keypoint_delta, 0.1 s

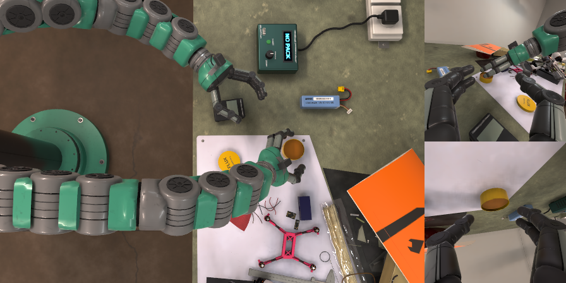R 212 884 86, 61 69 39, -42 -14 90, 75, tips 0 -46 146, 12 46 147, -12 45 147. L 90 822 195, 72 3 -70, -69 -15 -71, 71, tips 0 45 145, 12 -44 147, -12 -44 146. Camera 937, 0 99 13, 100 0 0

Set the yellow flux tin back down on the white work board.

R485464490502501496498500504t500499500i500500500m500500500 L500500500497499497503501504t500500500i500500500m500500500
